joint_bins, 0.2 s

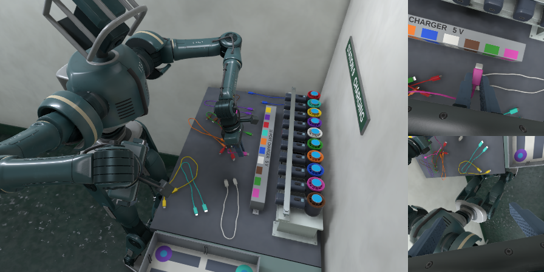R joints -26 117 41 91 -28 105 -166, 356 -313 469, -28 52 -81, 14 -81 -57, 110. L joints 94 34 -108 110 67 -74 92, 477 124 168, 33 6 -94, 18 -98 0, 14. Torso joints 462. Base. Camera 680 -649 1012, -30 65 -69, 91 41 -1

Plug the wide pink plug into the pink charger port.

128 129 128 127 129 129 128 255 112 96 124 97 120 136 136 0 126 128 128 128
